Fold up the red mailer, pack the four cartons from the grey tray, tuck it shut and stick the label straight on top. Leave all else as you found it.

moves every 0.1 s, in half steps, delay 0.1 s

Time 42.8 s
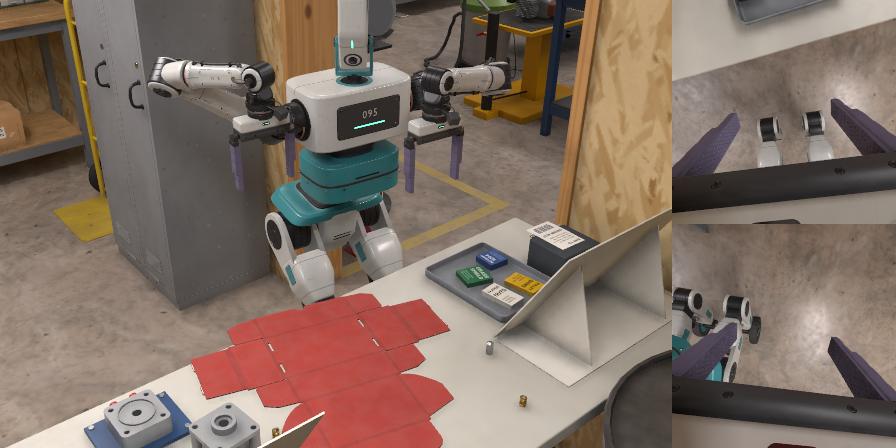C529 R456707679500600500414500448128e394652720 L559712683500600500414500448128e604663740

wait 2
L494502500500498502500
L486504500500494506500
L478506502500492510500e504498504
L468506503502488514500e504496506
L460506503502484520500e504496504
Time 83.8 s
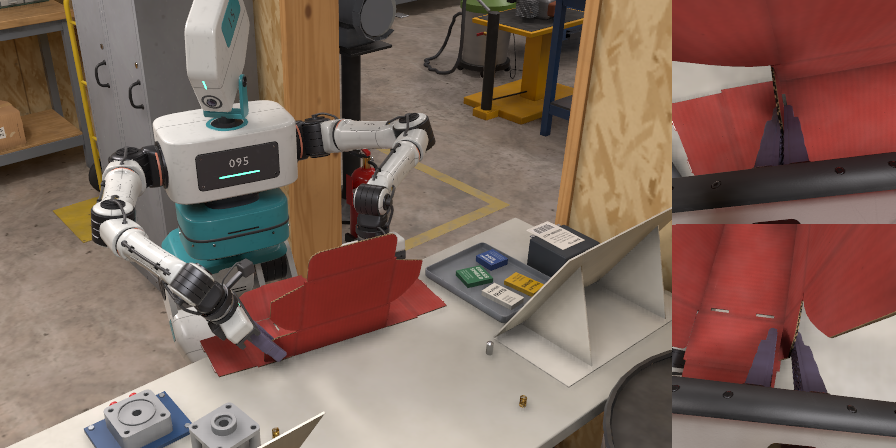C529 R470741555551581530544506410020e387686591 L520746592503600491409499459002e546672667

hold
hold
hold
L500500500
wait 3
L500502500500500500511
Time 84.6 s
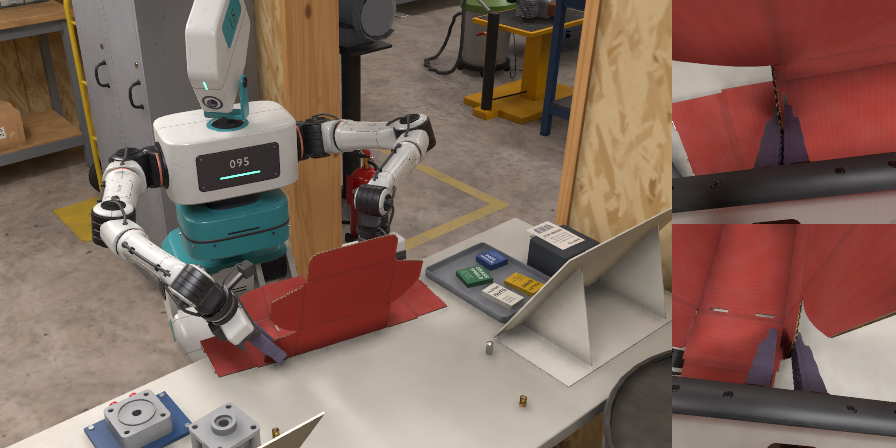C529 R470741554550581530544506410020e387686591 L520745591503600492409499459002e545672667

hold
hold
hold
hold
hold
R500500500498500500490
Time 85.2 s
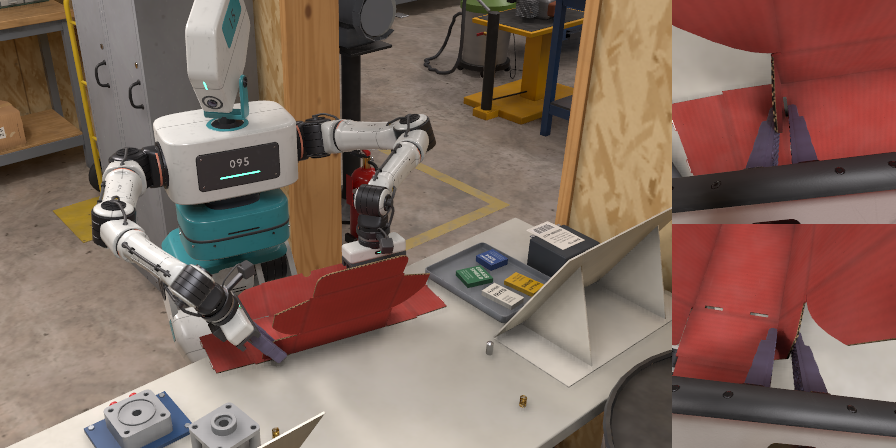C529 R470741554550581530544507410020e387686591 L520745591503600492409499459013e545672667

R500500500498500500490
R500500500500500500490
hold
R502502498498500500491
R500502498498500500494
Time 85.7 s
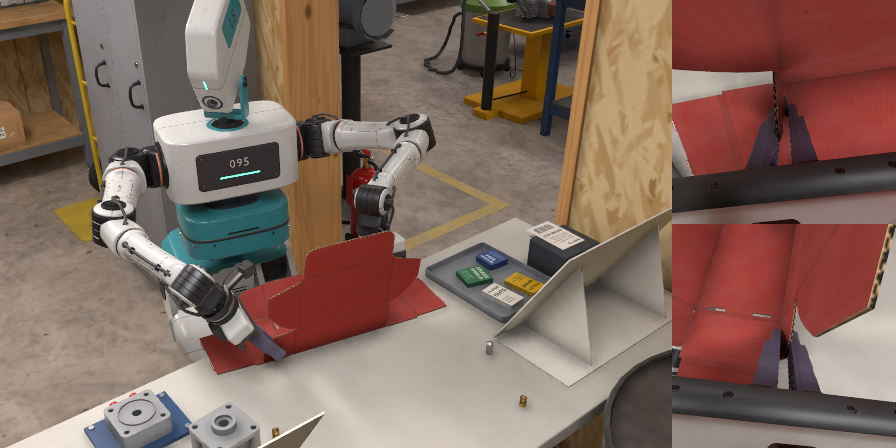C529 R470741554550581531544507410011e387686591 L520745591503600492409499459013e545672667

R500502500500500500494
R500502498500500500494
hold
hold
hold
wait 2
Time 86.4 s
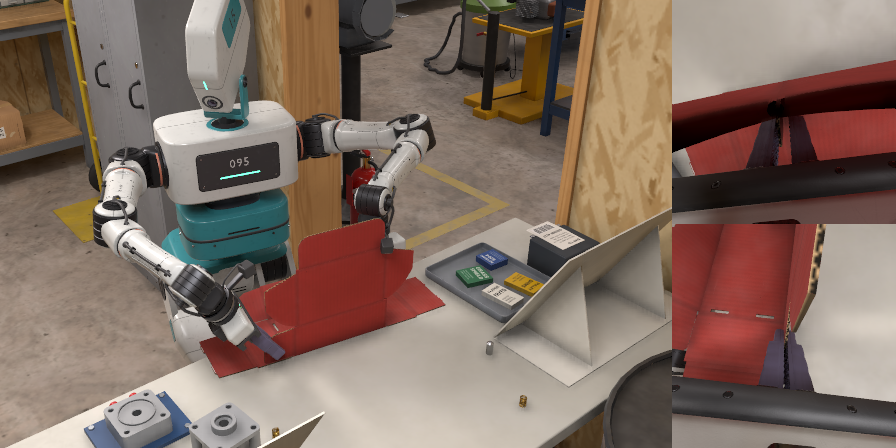C529 R470741554550581531544507410003e388687591 L520745591503600492409499459013e545672667

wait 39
L500500498500500500487
hold
hold
hold
hold
hold
R500502500498500498537
hold
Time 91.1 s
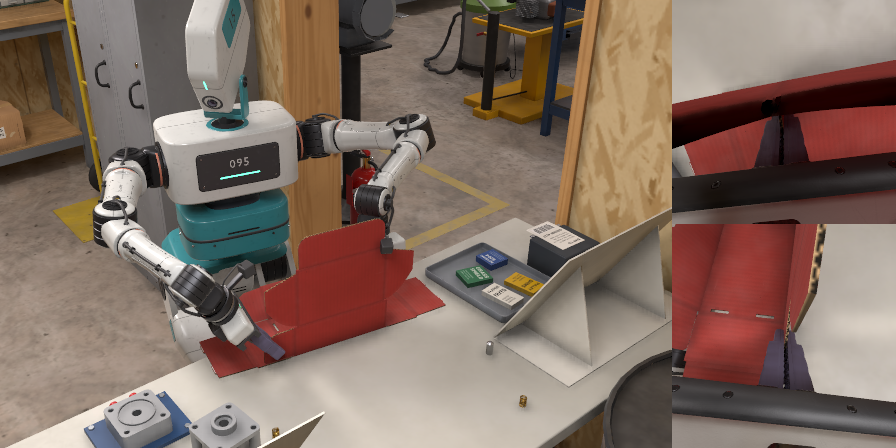C529 R470741554550581531544507410003e388687591 L520745591503600492409500459002e545672666

hold
hold
hold
R500500500500500500500
R500500500500500500540
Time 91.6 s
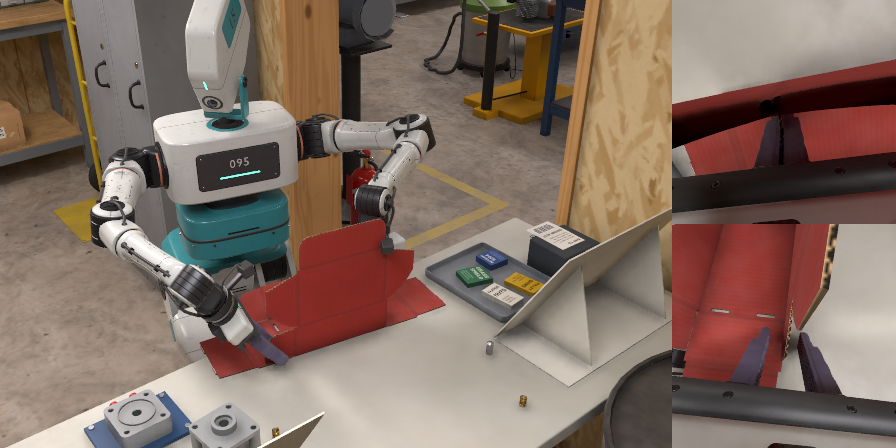C529 R470741554551581530544506410040e386687591 L520745591503600492409500459002e545672666

R484490492500500500540
R458474477500500502529
R442466471498500502500
R438466475498502502538
R442474497498504504500
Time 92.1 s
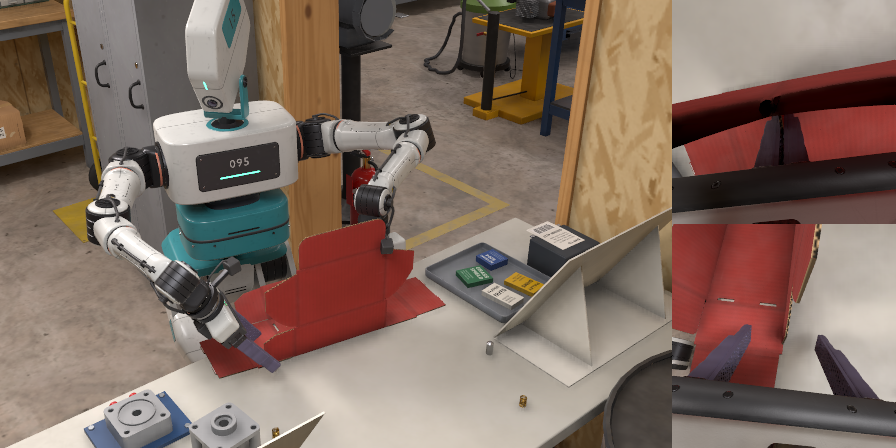C529 R462737550550581530544506410090e384685590 L520745591503600492409500459002e545672666

R450488527498506504500e414476503
R453498549498508506500
R453500563500510506500
R457502569502512506500
R465506573504514508500
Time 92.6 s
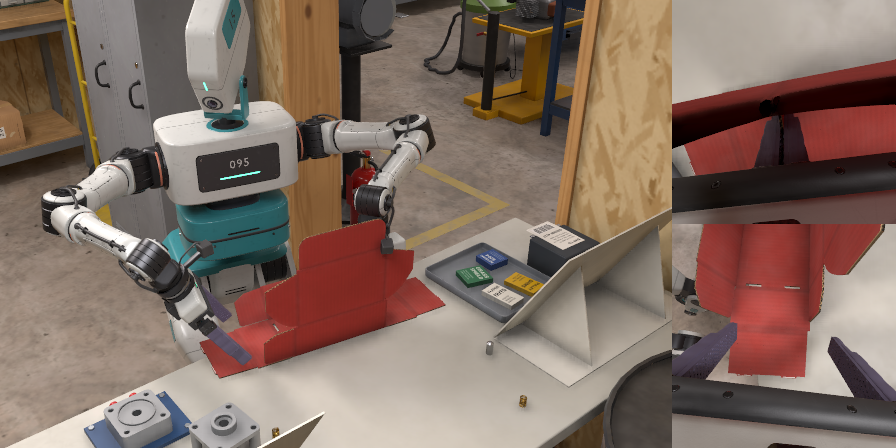C529 R448733558548584524537505407128e360680593 L520745591503600492409500459002e545672666

R479510572506516510500e448486521
R495514560510516510500e474484514
R513516548510516508500
R529520536510516506500 L500502500
R532518525508512504500
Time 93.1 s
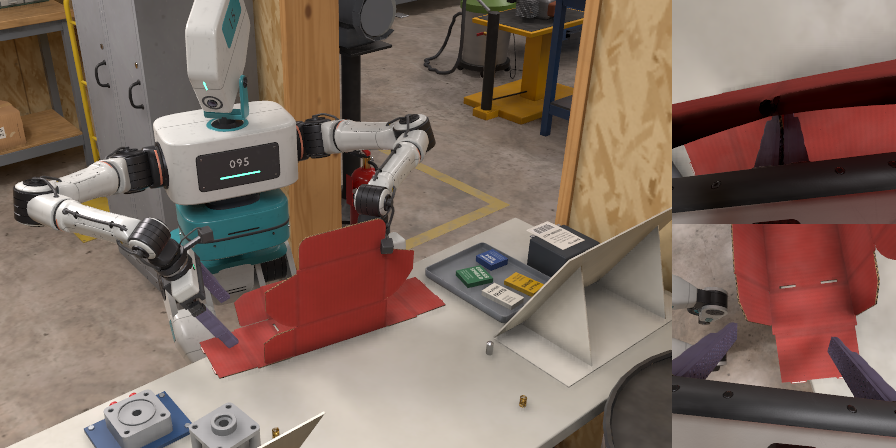C529 R444736576545587521521513403128e347677597 L520745591503600492409500459002e545672666

R518510510
hold
hold
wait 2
R500498500
R498496500
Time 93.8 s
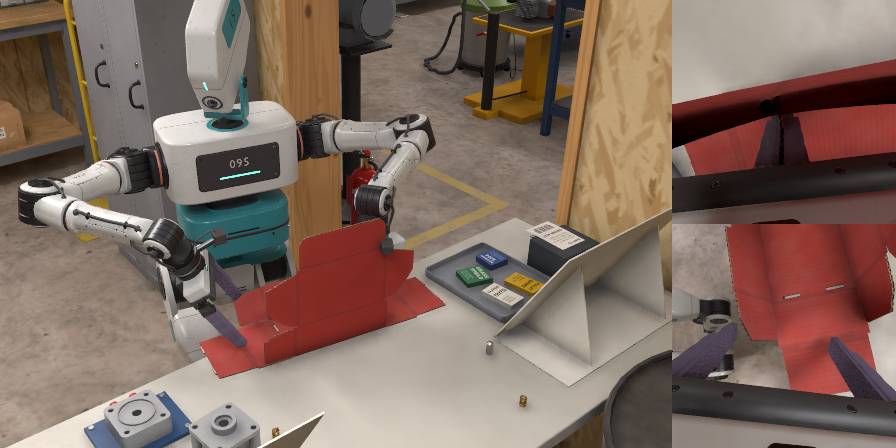C529 R448738579545587522515516403128e350677596 L520745591503600492409500459002e545672666

hold
hold
hold
L500526502502500500500
L500550504
L502562506504502502500
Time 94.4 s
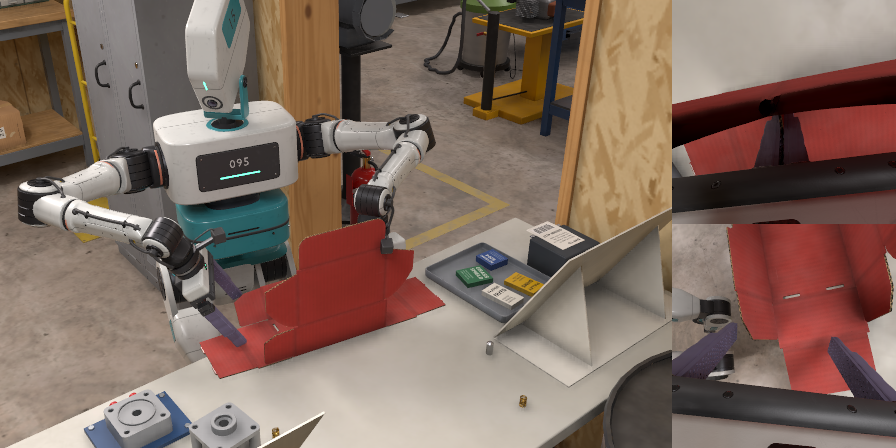C529 R448738579545587522516516403128e350676596 L520745591503600492409500459002e545673666

R504506492 L502568506
R517504468 L500570506
R527502440
R533504429
R494506520e480496508 L504508494502500500500
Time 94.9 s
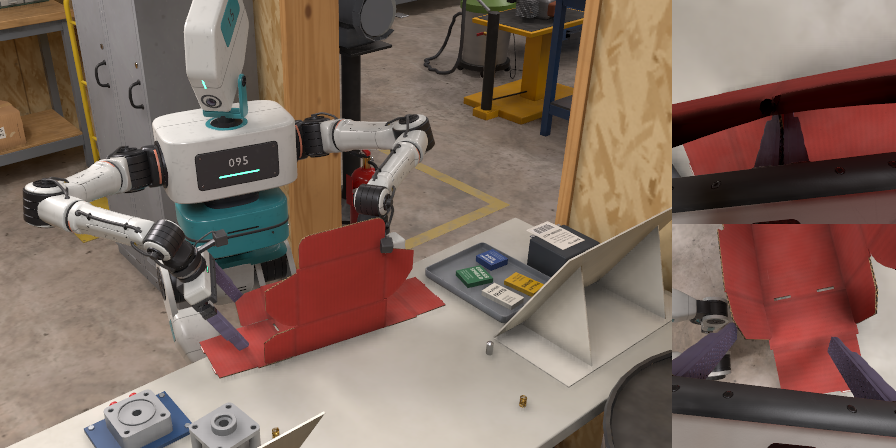C529 R450737573545587522516516403128e355677594 L520746591503600491409499459002e546673666

hold
L502508496500500502500
hold
hold
L500506500
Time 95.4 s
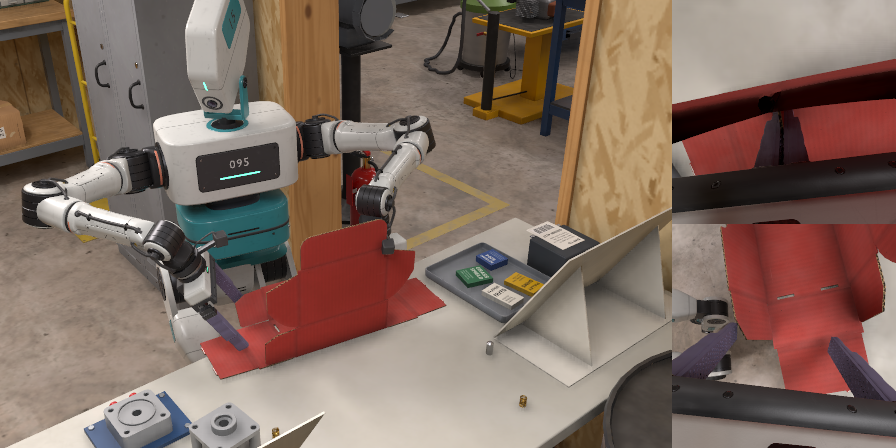C529 R449738576545587522515516403128e352677595 L520745591503600491409499459002e545673666

L500504500
L500502500
L500504500
L500510500
L500516500
L500522500
R504502488 L500526500500500500500
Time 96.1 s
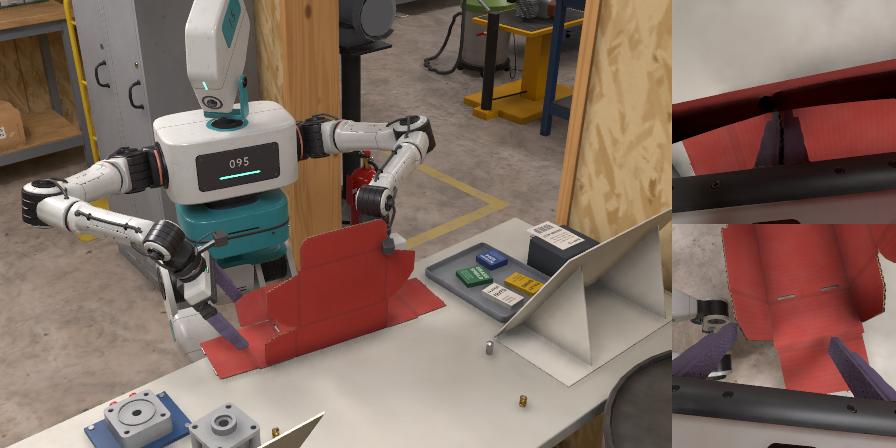C529 R449738576545587522516516403128e352677595 L520746591503600491409499459002e545673666

R517502464
R527504444500498500500
R529504438500498500500
R527504446498496500500
R525506464492488496500
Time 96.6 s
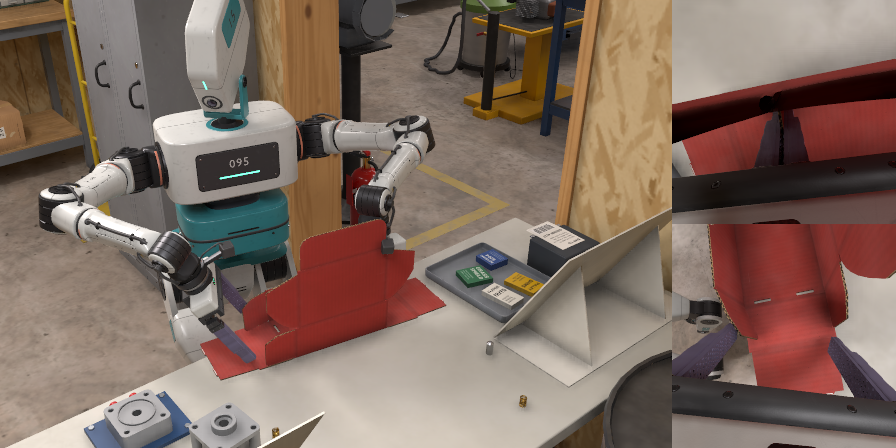C529 R454738565544587523517517403128e361679593 L520746591503600491409499459002e545673666

R522510482488480494500e522502496
R518512494486476494500
R518512500486476494500
R518514502486474494500
R516512504486478496460
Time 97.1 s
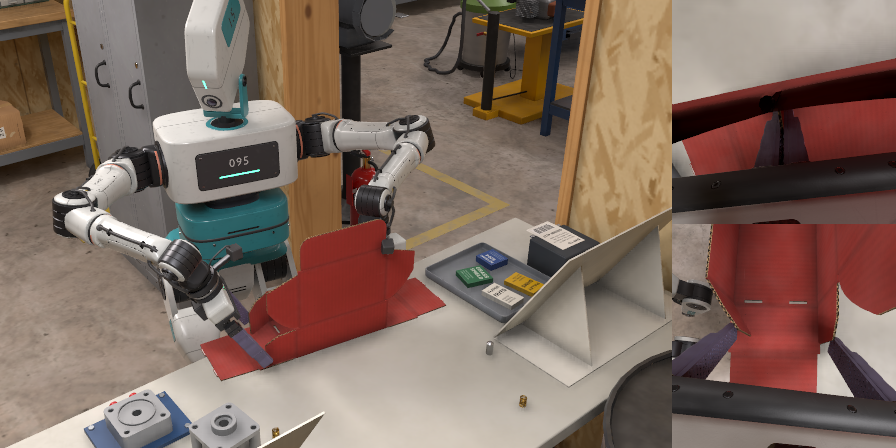C529 R459740562545587523538505408128e368681591 L520746591503600491409499459002e545673666

R510506506490490498460
R504504510492498500460
R502504510492502502490
R502504510492502504490
R502502512494500504462
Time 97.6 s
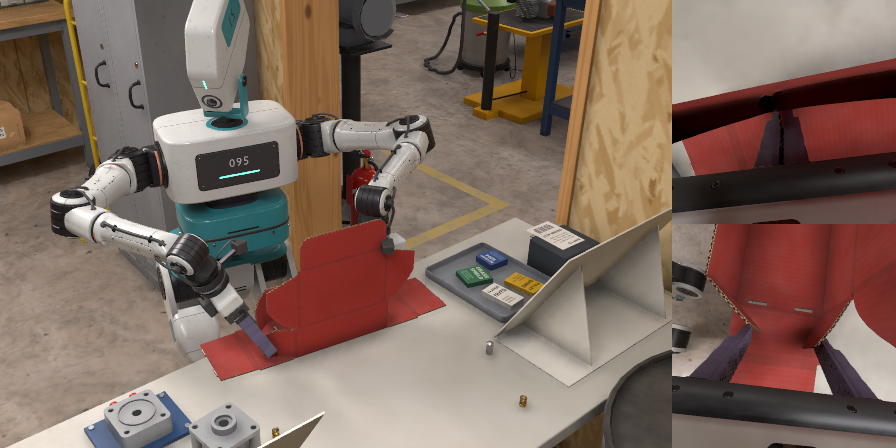C529 R461741565543588518545496411090e367681591 L520746591503600491409499459002e545673666

R504502512494500502500
R504502512494500502500
R510502514490500504500
R522502514484502510500e520468504
R532502515480504516500
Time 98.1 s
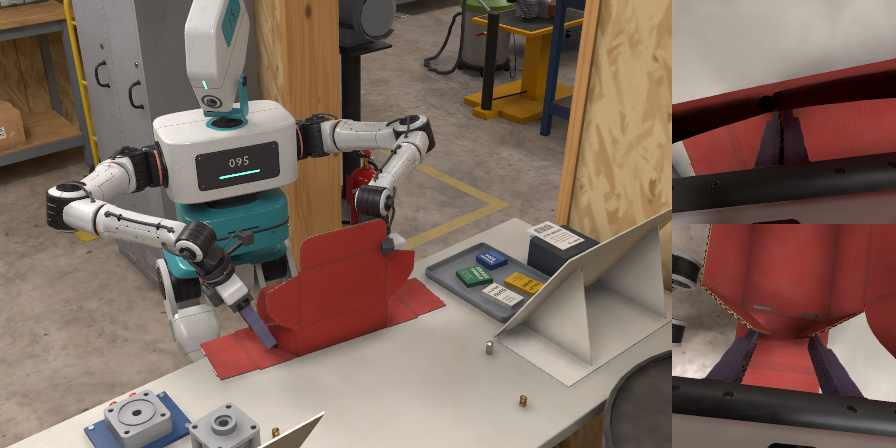C529 R462741569540591509545489411058e366678592 L520746591503600491409499459002e545673666

R536502515482504516500
R538502517486502516500
R538502517490502514500
R538500517492502512533
R532502515496502508500
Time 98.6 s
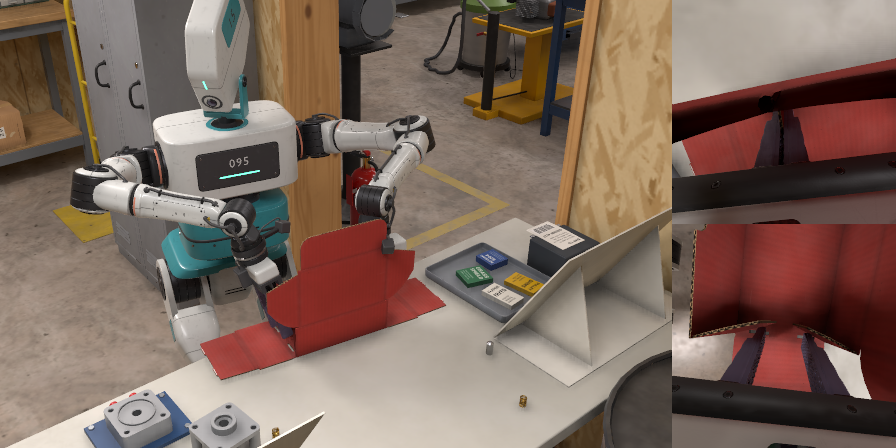C529 R471741574526596494544482412050e379669594 L520746591503600491409499459002e545673666

R526502510498502504500
R522502506500500502500e524492506
R516502504
R508502500
hold
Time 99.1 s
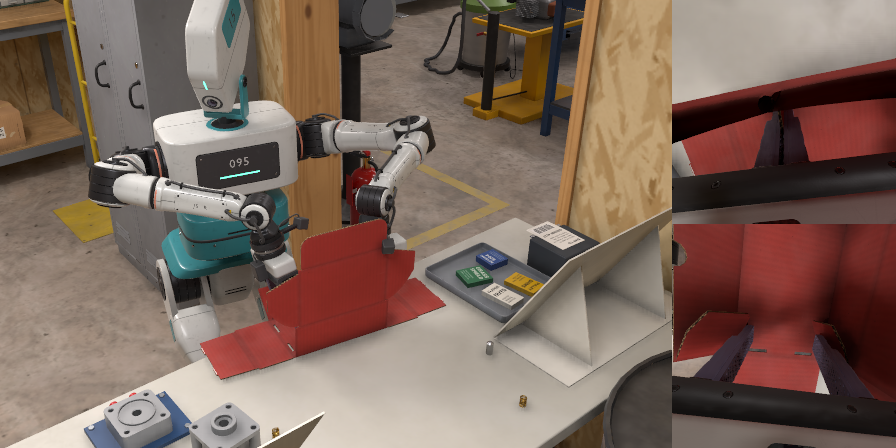C529 R477741576523597492545482412083e388666595 L520746591503600491409499459002e546673666

hold
hold
hold
R500502498500500500490
R494502496500500500490
R488502492502500500490
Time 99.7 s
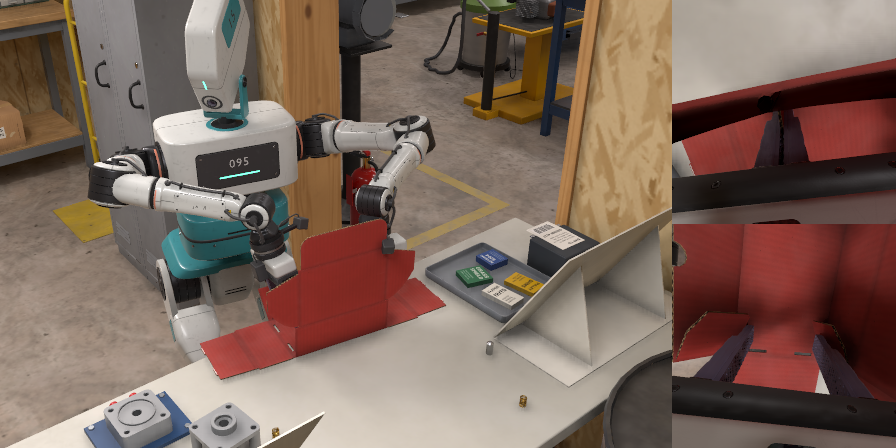C529 R477741576523597492545482412083e388666595 L520746591503600491409499459002e546673666

R486502490
R476500486
R448496473504500500490
R425492465508498496512
R418492473512498490500e406512499
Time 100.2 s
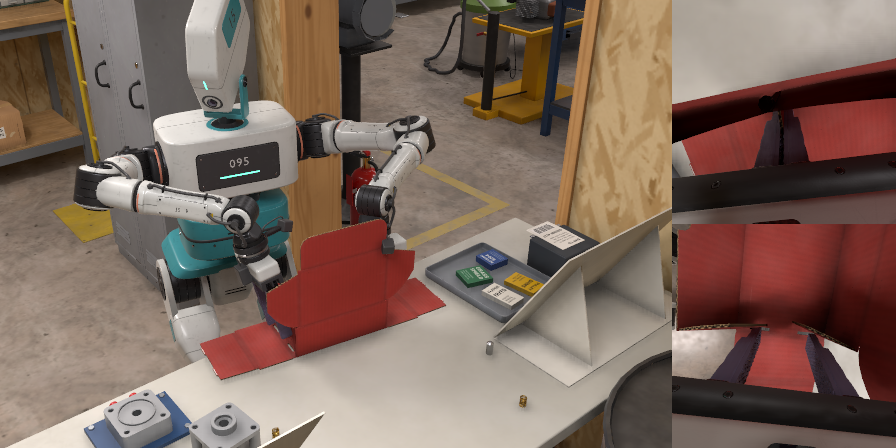C529 R467740572524597494545484412063e381667594 L520746591503600491409499459002e545673666

R416492489514498484500e394514506
R416490501516496480500
R416492507516496476500
R414494509516496476500
R414500509516496478500
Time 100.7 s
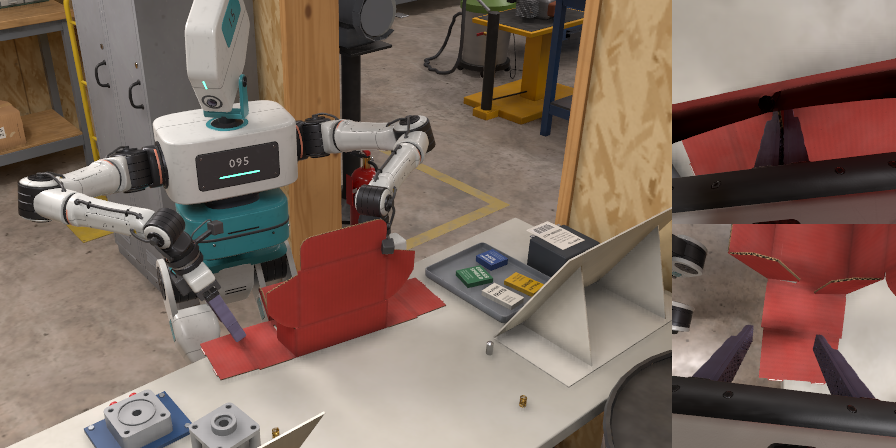C529 R443737571542590508545487411085e350674597 L520746591503600491409499459002e545673666

R416512507516498484500
R418526503514498492500e441526533
R420538497512498498500e456520529
R434540495508500500500e470516522
R466524497e486510510
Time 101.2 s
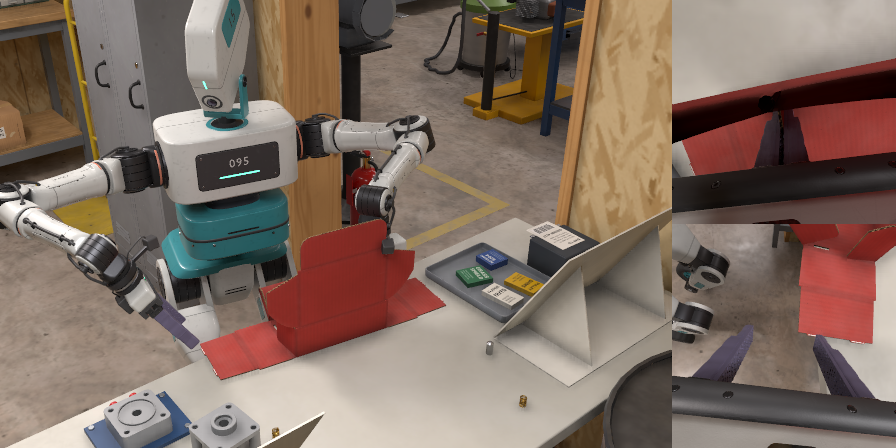C529 R420742572551584519545493411085e329684607 L520746591503600491409499459002e545673666

R492506498502500502500
hold
hold
R502502498
hold
R504504498
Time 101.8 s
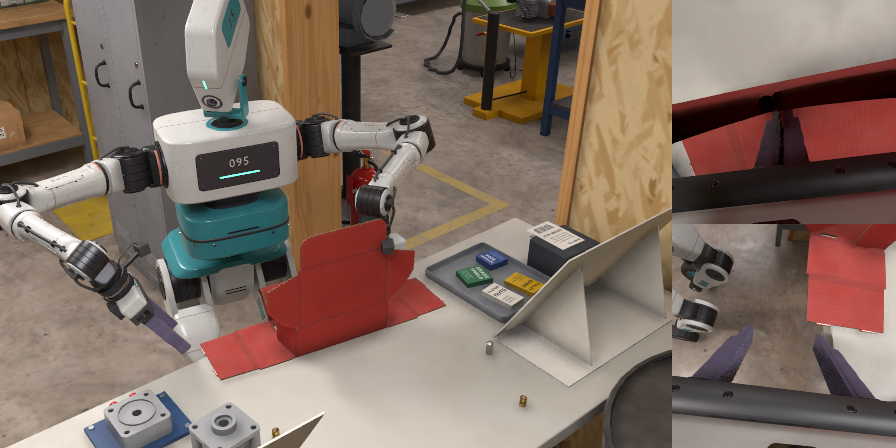C529 R417744572551584520545494411085e327685608 L520746591503600491409499459002e545673666

R506504496
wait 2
R500502498
R500504498
R506532502
R514566506
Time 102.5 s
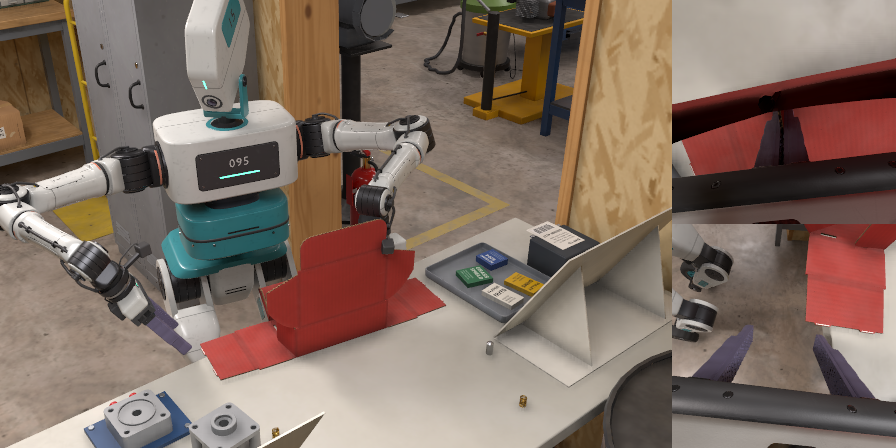C529 R417744571551584520545494411085e328685608 L520746591503600491409499459002e545673666

R528560512
R540530519500500502500
R532488515498500506500
R518452506496500512500e512468494
R514434502492502516500e518458492
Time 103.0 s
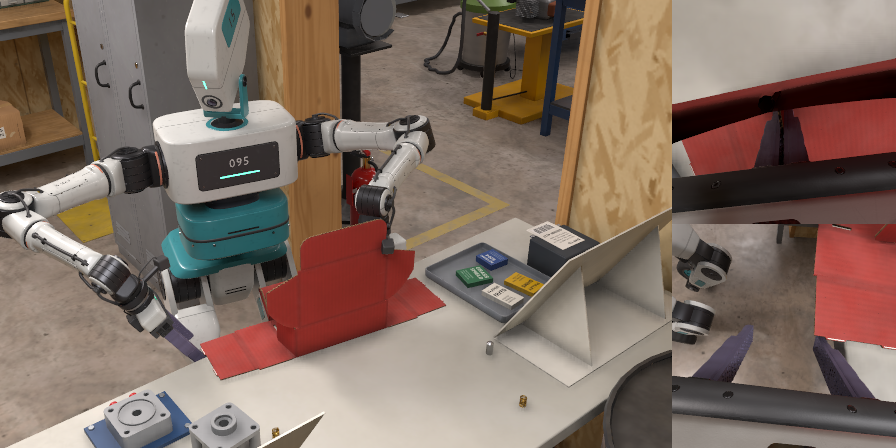C529 R424753575549585520545495411085e331687605 L520746591503600491409499459002e545673666

R520428504492500516531e524456490
R526430510490498514500e528454490
R532434517486500514500
R538442525482500510500
R543448533476500504500
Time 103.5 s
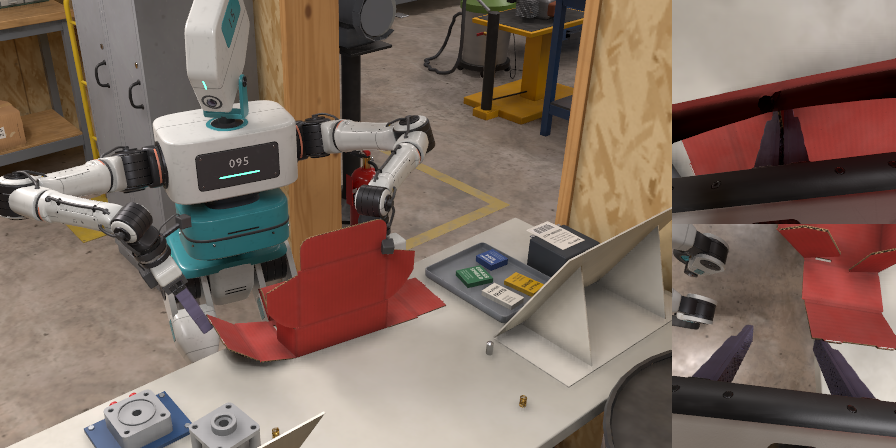C529 R429734578537593509544492411085e337675603 L520746591503600491409499459002e545673666

R551460533472500500500
R562470529470500498500
R570478525470502498500e548454495
R574486521470504500500e562448493
R570498519470502498500e564456493
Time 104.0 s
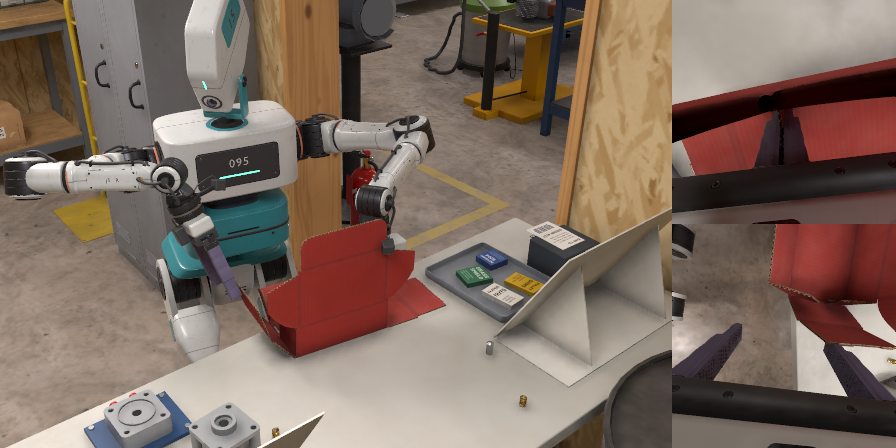C529 R444723586536592483542467415115e345664603 L520746590503600491409499459002e545673666

R564508517470502494500
R550516515472502492500
R540522513472502490500
R534522507480500490500
R530514498490498494500
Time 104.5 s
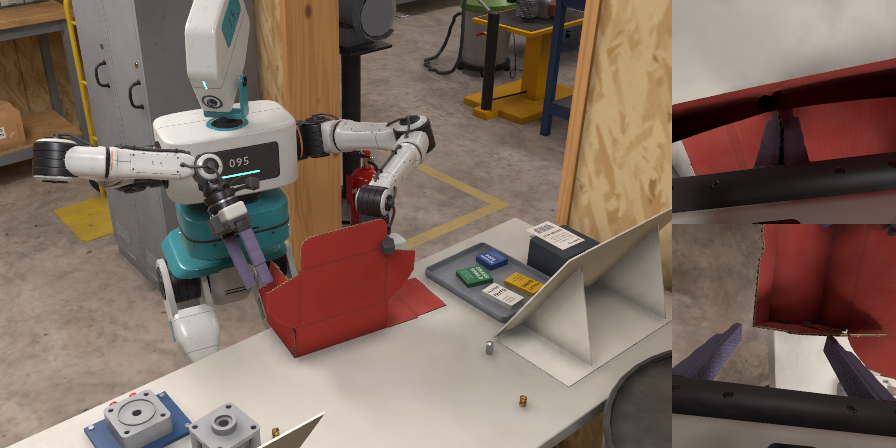C529 R459725591540580456537442427116e362655601 L520746590503600491409499459002e546673666

R526508486
R526506476504498502482
R524502470508498504500
R524498470508500504470
R528498474508500502500
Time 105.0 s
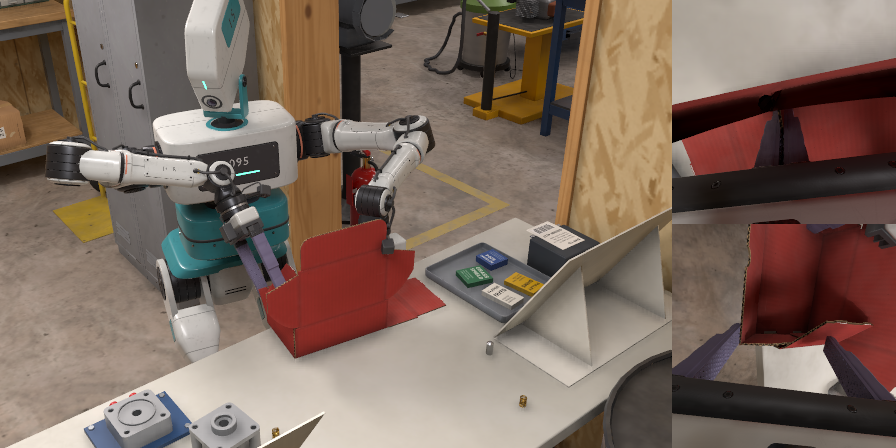C529 R466727587542579454536440429105e368656599 L520746590503600491409499458002e545673666

R536492477508498500500e522500498
R544504489508500502500e536498499
R548518505508500502483e550504497
R546526513514502506500e554508495
R546524513520502508500
